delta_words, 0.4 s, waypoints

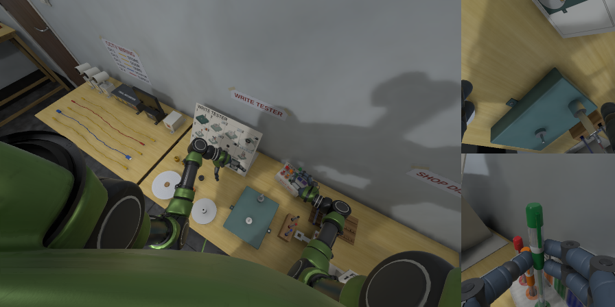R 337 813 344, -19 27 94, 98 -2 21, 8, tips 0 -13 145, 12 13 146, -12 12 147. L -3 832 357, 35 90 -25, 94 -31 16, 126, tips 0 75 145, 12 -74 147, -12 -74 147. Base. Camera 977, 0 87 50, 100 0 0

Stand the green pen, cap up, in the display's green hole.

R left 1 down 8 tipaway 0 close 8t500506498i500495498m500495498 L right 0t500500500m500500500 B500500500
